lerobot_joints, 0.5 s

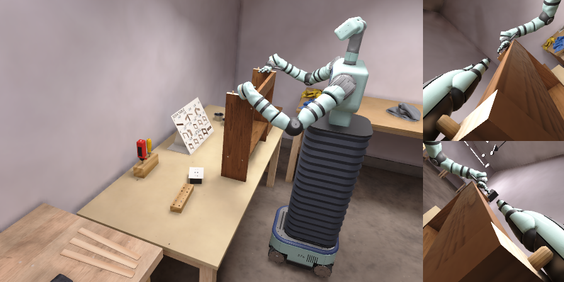R joints 32 47 -7 94 132 -85 -25, 476 -203 1219, 14 52 -84, 23 81 54, 25, tips 47 87 63, 23 121 81, 4 129 86. L joints 34 43 -3 90 133 -94 -24, 484 210 1222, 13 -51 -85, -20 82 -53, 24, tips 47 -87 62, 23 -120 81, 3 -129 86. Torso joints 431. Base. Camera 146 1764 1787, 29 -83 -47, -94 -35 4
{"right_j1.pos": 32.2, "right_j2.pos": 46.5, "right_j3.pos": -6.9, "right_j4.pos": 94.1, "right_j5.pos": 132.2, "right_j6.pos": -85.4, "right_j7.pos": -25.3, "right_grip.pos": 31, "right_thumb_x.pos": 47.0, "right_thumb_y.pos": 87.2, "right_thumb_z.pos": 62.6, "right_index_x.pos": 22.7, "right_index_y.pos": 121.2, "right_index_z.pos": 81.0, "right_middle_x.pos": 3.7, "right_middle_y.pos": 128.8, "right_middle_z.pos": 85.8, "left_j1.pos": 34.4, "left_j2.pos": 43.1, "left_j3.pos": -3.4, "left_j4.pos": 89.8, "left_j5.pos": 133.5, "left_j6.pos": -94.1, "left_j7.pos": -23.8, "left_grip.pos": 30, "left_thumb_x.pos": 47.0, "left_thumb_y.pos": -87.4, "left_thumb_z.pos": 62.2, "left_index_x.pos": 22.8, "left_index_y.pos": -120.0, "left_index_z.pos": 81.5, "left_middle_x.pos": 3.5, "left_middle_y.pos": -129.0, "left_middle_z.pos": 85.9, "t1.pos": 430.9, "forward.pos": 0.0, "left.pos": 0.0, "turn_left.pos": 0.0}

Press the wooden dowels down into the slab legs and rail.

{"right_j1.pos": 31.8, "right_j2.pos": 44.8, "right_j3.pos": -7.2, "right_j4.pos": 92.8, "right_j5.pos": 130.8, "right_j6.pos": -84.7, "right_j7.pos": -27.2, "right_grip.pos": 30, "right_thumb_x.pos": 47.0, "right_thumb_y.pos": 87.5, "right_thumb_z.pos": 62.6, "right_index_x.pos": 22.7, "right_index_y.pos": 122.1, "right_index_z.pos": 80.3, "right_middle_x.pos": 3.7, "right_middle_y.pos": 128.6, "right_middle_z.pos": 86.1, "left_j1.pos": 33.8, "left_j2.pos": 41.1, "left_j3.pos": -3.6, "left_j4.pos": 88.0, "left_j5.pos": 132.5, "left_j6.pos": -93.6, "left_j7.pos": -26.1, "left_grip.pos": 30, "left_thumb_x.pos": 46.8, "left_thumb_y.pos": -87.2, "left_thumb_z.pos": 61.5, "left_index_x.pos": 22.9, "left_index_y.pos": -120.0, "left_index_z.pos": 81.4, "left_middle_x.pos": 3.4, "left_middle_y.pos": -128.9, "left_middle_z.pos": 85.9, "t1.pos": 430.0, "forward.pos": 0.0, "left.pos": 0.0, "turn_left.pos": 0.0}
